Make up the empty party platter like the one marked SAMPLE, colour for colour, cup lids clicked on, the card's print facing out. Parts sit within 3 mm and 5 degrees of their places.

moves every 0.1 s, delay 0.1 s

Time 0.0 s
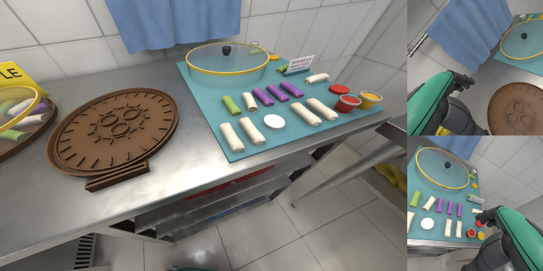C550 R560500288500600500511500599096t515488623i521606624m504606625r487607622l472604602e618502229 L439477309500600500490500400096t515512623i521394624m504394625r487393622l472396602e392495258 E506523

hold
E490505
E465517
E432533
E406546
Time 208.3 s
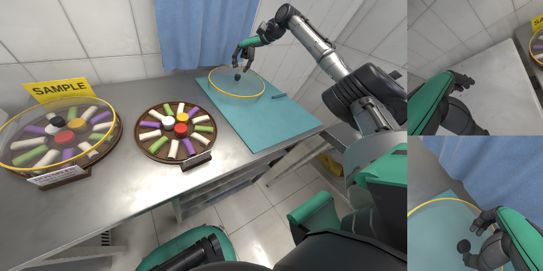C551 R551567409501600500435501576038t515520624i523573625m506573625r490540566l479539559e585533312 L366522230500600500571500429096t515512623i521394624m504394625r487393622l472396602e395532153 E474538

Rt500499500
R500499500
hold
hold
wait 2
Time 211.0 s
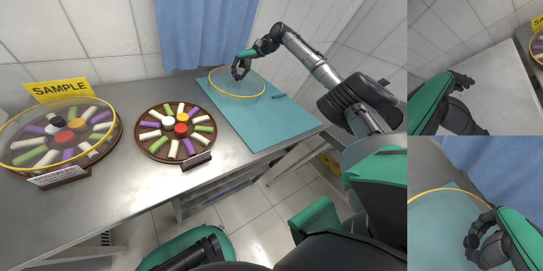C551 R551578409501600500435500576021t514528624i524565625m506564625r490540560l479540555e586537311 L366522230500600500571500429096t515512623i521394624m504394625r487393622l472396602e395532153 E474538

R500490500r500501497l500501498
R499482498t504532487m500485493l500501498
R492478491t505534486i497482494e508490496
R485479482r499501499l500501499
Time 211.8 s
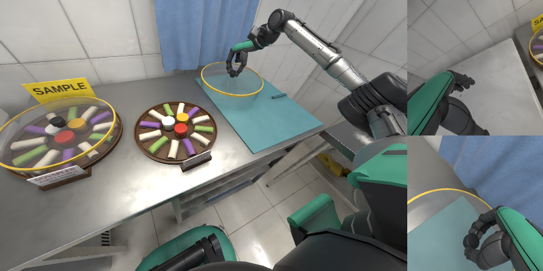C551 R537567393501600501435500576021t516529624i523565626m506564625r490542556l478542551e596534305 L365522230500600500571500429096t515512623i521394624m504394625r487393622l472396602e395532153 E474538

R459489452
R459491452
R459493452
R459496452e499496501
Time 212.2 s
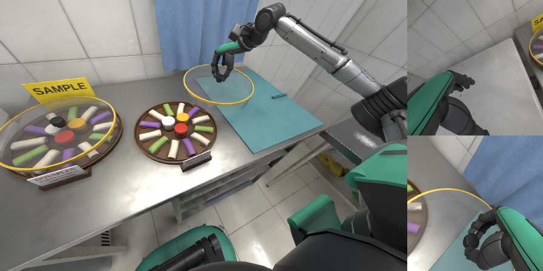C551 R521564376501600501435499576021t516529624i524565626m506564625r490543556l478542551e599534302 L365522230500600500571500429096t515512623i521394624m504394625r487393622l472396602e395532153 E474538

R459498452
R459500453
R459504453
R461508454
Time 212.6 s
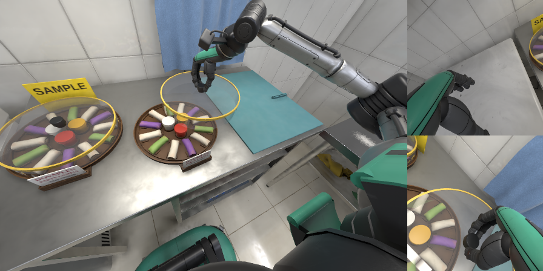C551 R503564355500600501435499576021t516529624i524565626m506564625r490543556l478542551e598533304 L365522230500600500571500429096t515512623i521394624m504394625r487393622l472396602e395532153 E474538

R465511458
R470511464e481502512
R477509474e484501510
R485506483e487502507
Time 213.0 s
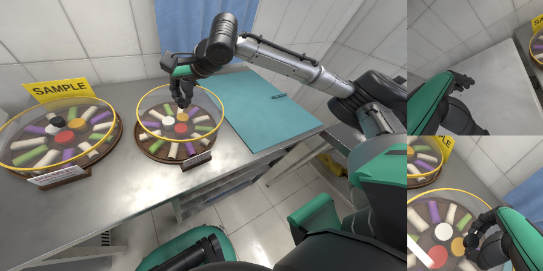C551 R489568338500600501435499576021t516529624i524565626m506564625r490543556l478542551e590535309 L366522230500600500571500429096t515512623i521394624m504394625r487393622l472396602e395532153 E474538

R493503491e494501503
R498500497
hold
hold
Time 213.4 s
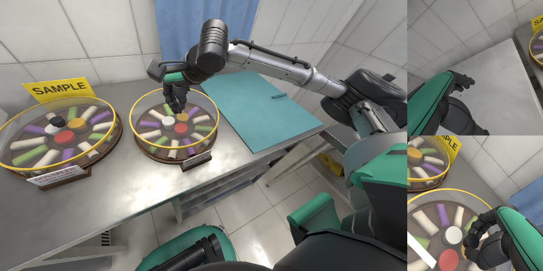C551 R486570335500600501435499576021t516529624i524565626m506564625r490543556l478542551e587535311 L366522230500600500571500429096t515512623i521394624m504394625r487393622l472396602e395532153 E474538

R500505500
R501511499
R501513499
R500511500
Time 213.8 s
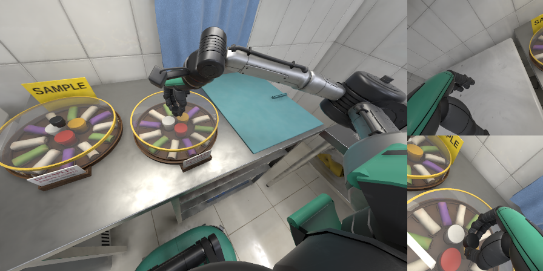C551 R486573335500600501435499576021t516529624i524565626m506564625r490543556l478542551e587536310 L366522230500600500571500429096t515512623i521394624m504394625r487393622l472396602e395532153 E474538

R500509500
R500507499t501526490i498485495m499488495
R500504499t500509498i499495499m500496499
R500502500t500499500i500501500m500501500
